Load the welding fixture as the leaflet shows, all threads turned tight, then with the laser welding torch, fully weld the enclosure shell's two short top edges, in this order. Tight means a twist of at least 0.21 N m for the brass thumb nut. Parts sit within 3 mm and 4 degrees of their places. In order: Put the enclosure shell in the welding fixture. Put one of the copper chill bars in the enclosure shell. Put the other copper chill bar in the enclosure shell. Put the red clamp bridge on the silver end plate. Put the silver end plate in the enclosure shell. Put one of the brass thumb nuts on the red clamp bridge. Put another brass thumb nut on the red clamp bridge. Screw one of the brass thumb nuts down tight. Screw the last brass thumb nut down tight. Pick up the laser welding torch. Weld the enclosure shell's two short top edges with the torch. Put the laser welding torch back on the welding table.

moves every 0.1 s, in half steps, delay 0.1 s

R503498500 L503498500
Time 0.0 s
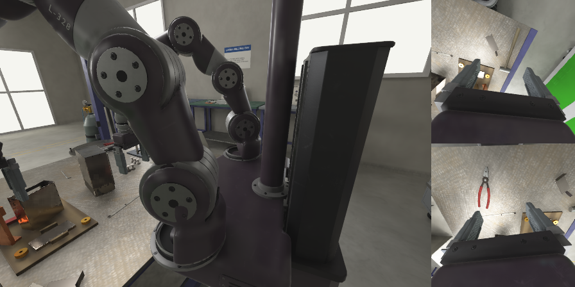C520 R426574396500600500463500407094e480472398 L391559319499600500463500407094e452468314

R503494500 L503494500
R502486501e500488500 L502484501e500488500
R502472501e497474500 L502472501e499472502
R502460501e497460500 L502460501e497460500
R503450500e502454501 L503450500e500454500
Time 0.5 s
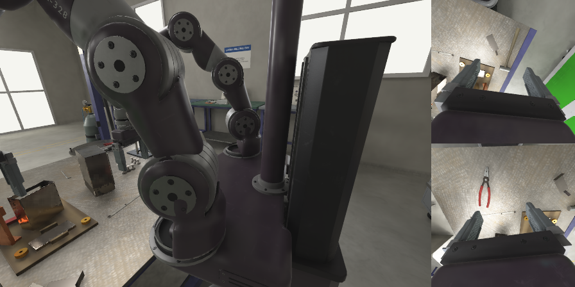C520 R426568396500600500463500407094e480467398 L391554319500600500463500407094e452464314

R503444500e504452501 L503442500e504452501
R503448500e503454500 L504446501e503454500
R503454500e500456500 L504454501e500458500
R502456501e499458502 L502456501e499458502
R502456501e500458500 L500454500e497458500
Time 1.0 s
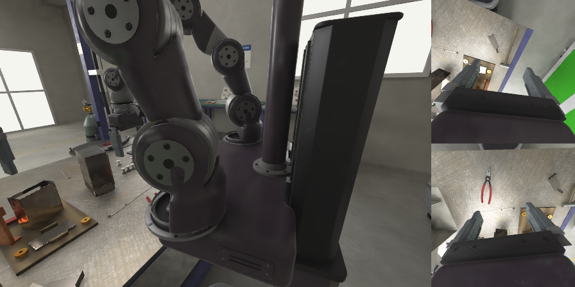C520 R426556396500600500464500407094e481455398 L391541319499600500463500407094e453452314

R502456501e500456500 L503454500e500458500
R503456500e500456500 L504456501e500458500
R503456500e497458500 L504456501e499458502
R502454501e500456500 L502456501e497458500
R502454501e500456500 L502454501e499456502
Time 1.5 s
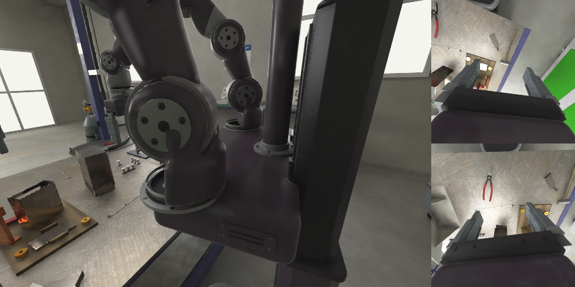C520 R426544396500600500463500407094e481444398 L391530319500600500463500407094e453440314

R503456500e500456500 L503454500e500456500
R503458500e497456500 L503456500e500458500
R504464501e494460500 L503464500e497460500
R503474503e494468500 L502474501e494468500
Le496484502
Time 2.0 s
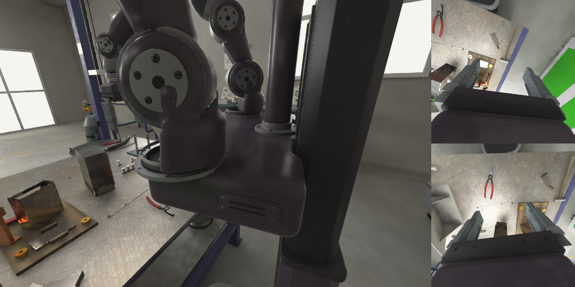C520 R426535396500600500463500407094e481435398 L391521319499600500463500407094e453432314

R503496500
hold
hold
hold
R509502508 L504504493500496500480
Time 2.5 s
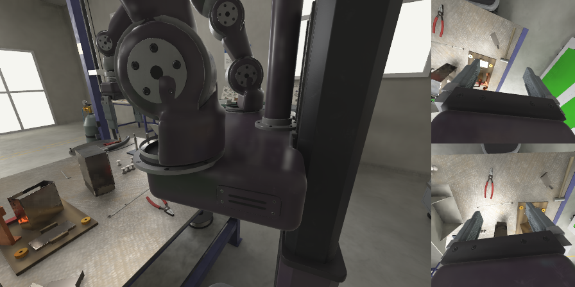C520 R426534396500600500463500407094e480433398 L391520319500600500463500407094e452430314

R517508520 L500514482500492500500
R534520537 L498532466500484500500
R548530552 L495548451500476500500
R560538568 L494564437499468502500
R566542576 L492572427499464502500
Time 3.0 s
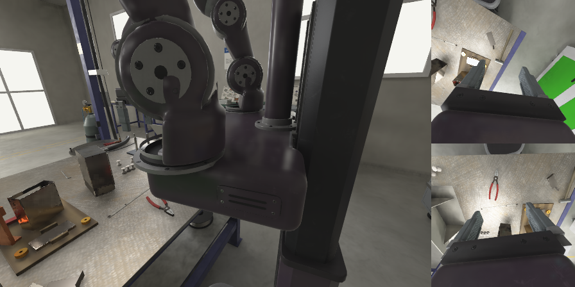C520 R433540404500600499464499407094e482433401 L390529311500600501476501403074e449432312

R571544580 L491576421499462502500
R572546578 L490576420499462502500
R571546580 L490576420499460502500
R569544579 L491578421499460502500
R566540573 L491578421497462500500
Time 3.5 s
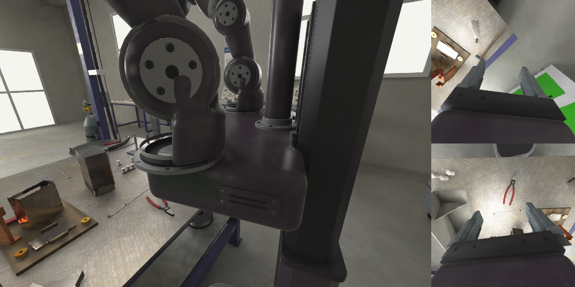C520 R452553427499600499463499407094e485435415 L386551289500600501514501401074e435445299

R557536563 L491576421497462500500
R542526547 L490576420499462502500
R528516529 L490576420499462502500
R514506515 L491570428499466502500
L493560438499470502500
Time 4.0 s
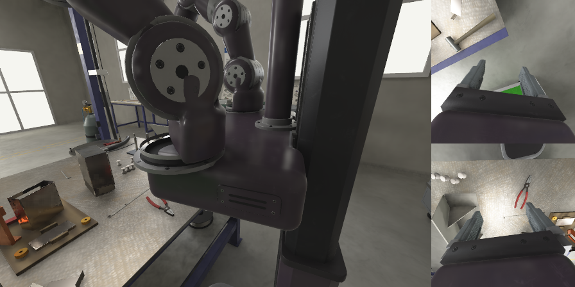C520 R462559437500600500463500407094e485438423 L383571269501600501545500411074e426461286

L495542456499478502500
L498524475497486503500
L499508489
hold
hold
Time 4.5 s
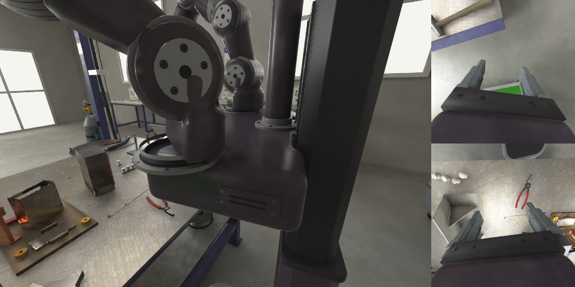C520 R462559437500600500463500407094e485438423 L382578262500600500555500417074e425468281

hold
L503498500
hold
R504498501 L504496501
L504494501
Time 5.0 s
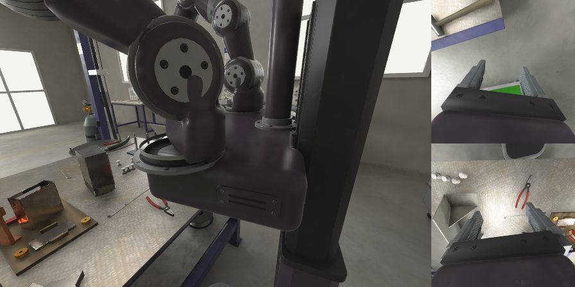C520 R462559437500600500463500407094e485438423 L382578262499600500555500416074e425468281

hold
hold
hold
B499502498
B497507494
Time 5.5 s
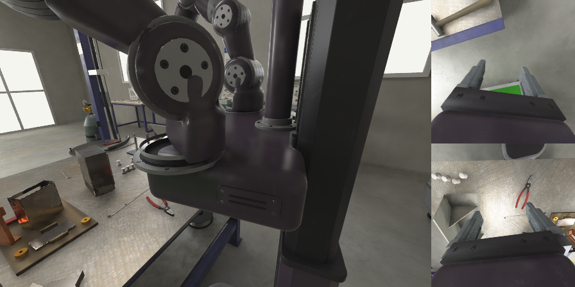C520 R462559437500600500463500407094e486438423 L382577262499600500555500416074e425467281

R504498501 B495514487
B492523480
L501500496501500498500 B489531473
B486538466
B484545460
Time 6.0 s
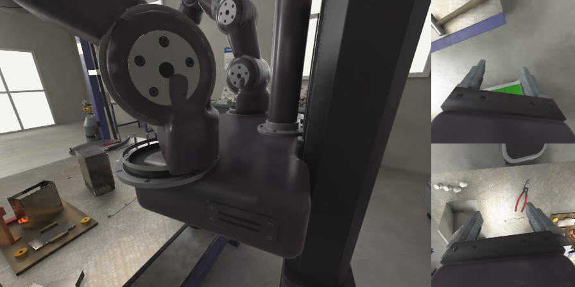C520 R469559429500600500456500410094e491438412 L375577260500600500548500412074e419467275

B482551455
B480557450
R500498497 B479561446
B478565443
B477567441
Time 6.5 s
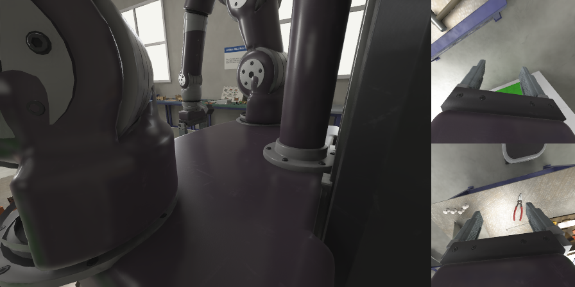C520 R480559408500600500442500418094e499438391 L361577256500600500533500406074e408468266

B477570439
B477571438
B477570438
B477569439
B477567441
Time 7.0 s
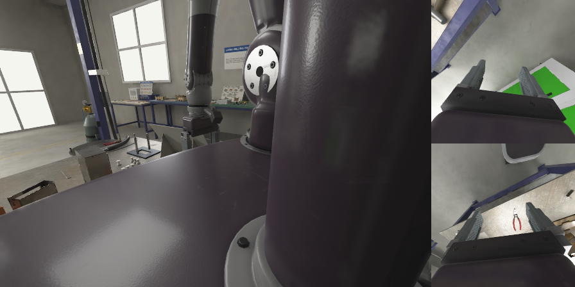C520 R490559374500600500424500435094e504438350 L337577256500600500509500400074e384468253

B478563444
B480559448
B481555452
B483549456
B485543462
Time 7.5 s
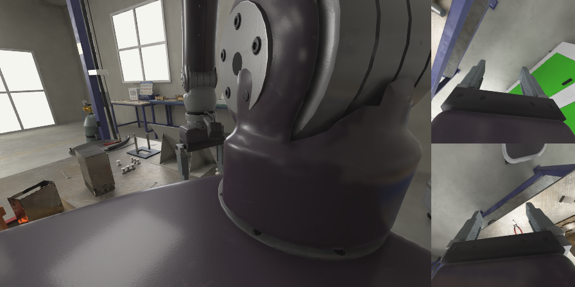C520 R492559347500600500413500450094e502438321 L320577259500600500491500400074e366468248

B487536468
B490528475
B493520482
B495512490
B498506495
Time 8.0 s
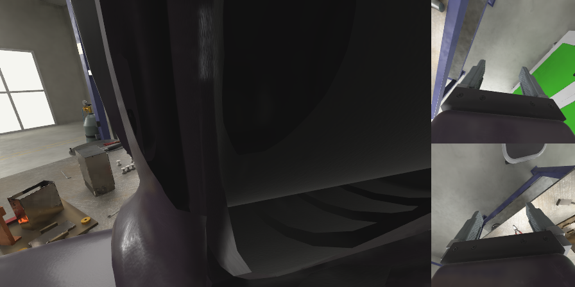C520 R491559335500600500410500457094e499438309 L313577262500600500483500401074e357467247

B498506492
B496514483
B493525471
B492535460
B490544451
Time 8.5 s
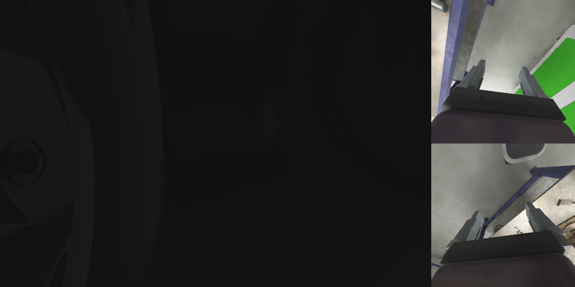C520 R492560330500600500407500463094e498438304 L310577267500600500477500403074e353468248

B488552442
B487559434
B487564428
B486567424
B485569422
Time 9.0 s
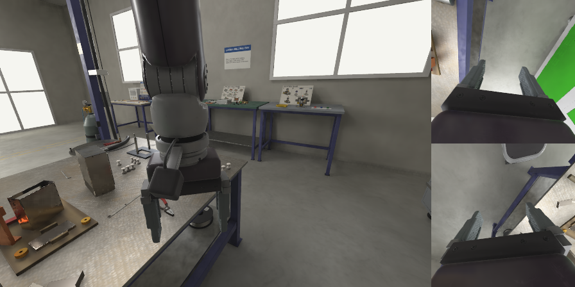C520 R488559303500600500401500488094e486438275 L296577289500600500453500412074e332468261

B485570421
B486569422
B486567425
B487563429
B488558435
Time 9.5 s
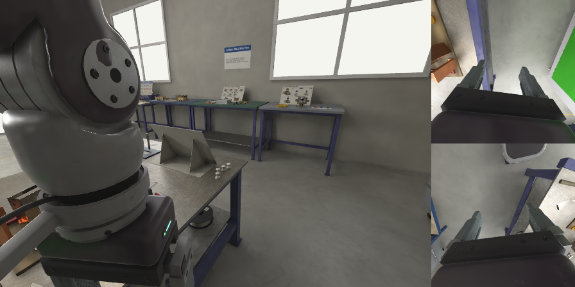C520 R477559279500600500401500513094e472438255 L288577313500600500432500426074e318468275

B489551442
B490543451
B492533462
B494524473
B496514484
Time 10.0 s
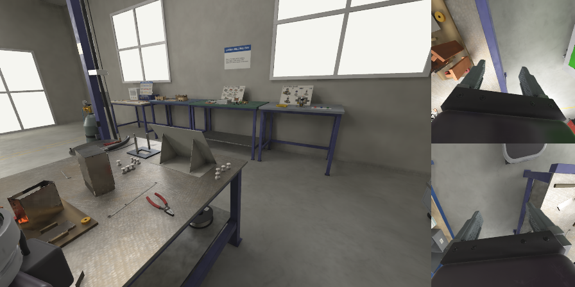C520 R466559263500600500405500531094e454438239 L286577332500600500420500440074e308467291

B498507492
B498507491
B495514482
B492524470
B490534459
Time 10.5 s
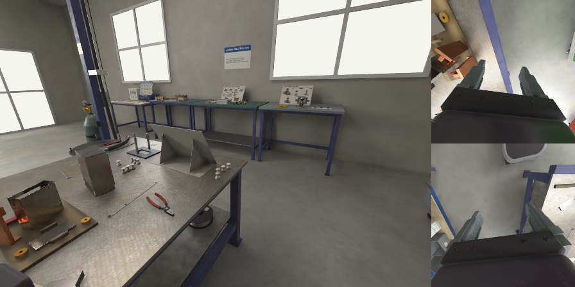C520 R464560258500600500407500537094e448438234 L288577338500600500416500445074e306468295

B488543449
B487550440
B486556432
B485561426
B483565421
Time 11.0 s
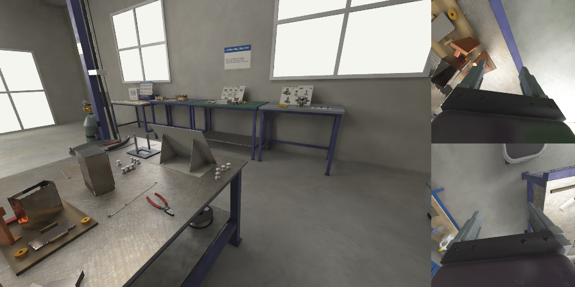C520 R449559244500600500416500554094e433438225 L292577356500600500407500462074e303468309

B483568418
B483569417
B483569418
B484566420
B484563424
